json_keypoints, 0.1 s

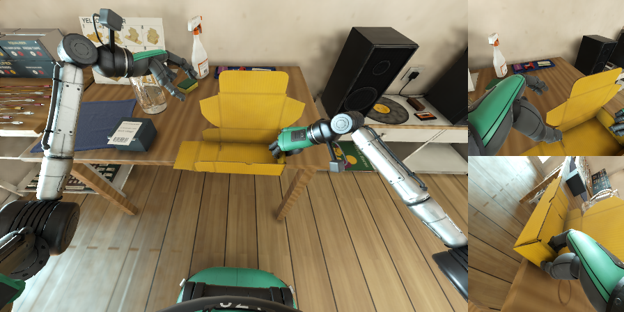R 518 -147 796, 28 -5 -96, 9 100 -2, 6, tips 14 48 123, 23 68 125, 6 69 124, -10 43 56, -22 42 50. L 587 160 1007, 2 -68 -73, -98 12 -14, 80, tips 15 1 124, 24 -94 126, 6 -94 125, -10 -40 66, -21 -39 59. Base. Head 3 43. Camera 148 4 1260, 61 4 -79, 5 -100 -1
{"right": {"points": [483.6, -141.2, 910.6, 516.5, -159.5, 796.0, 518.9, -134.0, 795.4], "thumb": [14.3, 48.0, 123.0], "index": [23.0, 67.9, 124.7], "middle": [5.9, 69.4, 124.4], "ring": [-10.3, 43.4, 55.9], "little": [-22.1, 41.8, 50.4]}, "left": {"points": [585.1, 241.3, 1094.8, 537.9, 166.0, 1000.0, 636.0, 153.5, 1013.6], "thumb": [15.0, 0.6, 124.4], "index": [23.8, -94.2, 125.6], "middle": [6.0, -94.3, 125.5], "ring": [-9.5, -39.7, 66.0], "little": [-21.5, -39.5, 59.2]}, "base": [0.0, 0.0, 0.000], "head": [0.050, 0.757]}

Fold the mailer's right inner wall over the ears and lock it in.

{"right": {"points": [483.8, -140.6, 910.5, 516.9, -156.3, 795.8, 518.7, -136.4, 795.3], "thumb": [15.7, 55.4, 120.1], "index": [23.2, 63.4, 124.0], "middle": [5.7, 66.3, 123.6], "ring": [-10.8, 43.3, 56.0], "little": [-21.8, 41.9, 50.5]}, "left": {"points": [577.0, 241.3, 1085.8, 531.1, 166.9, 990.2, 627.2, 155.0, 1003.3], "thumb": [15.0, -1.8, 124.4], "index": [23.8, -92.2, 125.6], "middle": [6.0, -91.8, 125.5], "little": [-21.3, -39.5, 59.2]}, "base": [0.1, 0.0, 0.000]}
